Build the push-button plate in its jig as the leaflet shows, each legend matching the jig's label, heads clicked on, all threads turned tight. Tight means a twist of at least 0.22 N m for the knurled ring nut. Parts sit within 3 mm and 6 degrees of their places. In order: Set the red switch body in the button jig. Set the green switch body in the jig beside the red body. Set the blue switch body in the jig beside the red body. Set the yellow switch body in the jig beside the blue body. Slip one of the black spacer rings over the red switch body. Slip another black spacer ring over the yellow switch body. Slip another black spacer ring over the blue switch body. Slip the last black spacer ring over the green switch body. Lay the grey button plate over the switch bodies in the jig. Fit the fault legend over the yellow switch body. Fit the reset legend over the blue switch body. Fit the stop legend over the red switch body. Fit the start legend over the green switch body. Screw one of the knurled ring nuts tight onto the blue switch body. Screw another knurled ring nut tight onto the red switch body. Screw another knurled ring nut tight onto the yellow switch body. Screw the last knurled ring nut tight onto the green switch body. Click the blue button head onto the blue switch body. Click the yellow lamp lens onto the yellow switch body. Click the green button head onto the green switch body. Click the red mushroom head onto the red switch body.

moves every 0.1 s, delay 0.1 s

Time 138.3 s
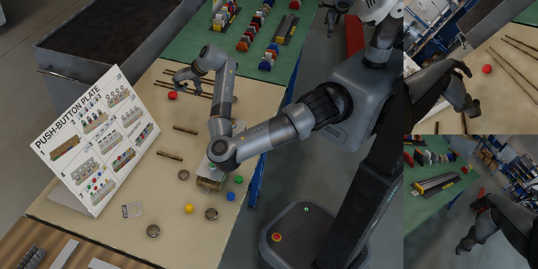C545 R644707625500600500522500597096t517487622i529606623m506607625r482607621e719644564 L486720529500600500594500466039t517491615i527416617m506456574r487460567e519704436

hold
hold
hold
L492502500500499500500
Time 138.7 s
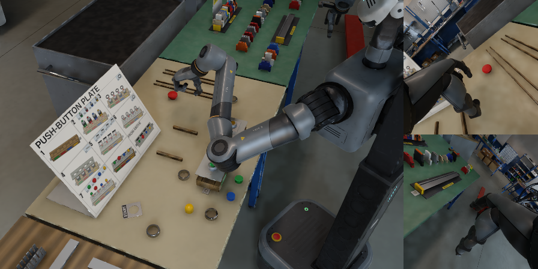C545 R644706625500600500522500597096t517487622i529606623m506607625r482607621e719644564 L486719529500600500594500466039t517491615i527416617m506456574r487460567e519704436

L482504500500497500500
L470507500500495500500
L460510501500494500500
L451512501500493500500
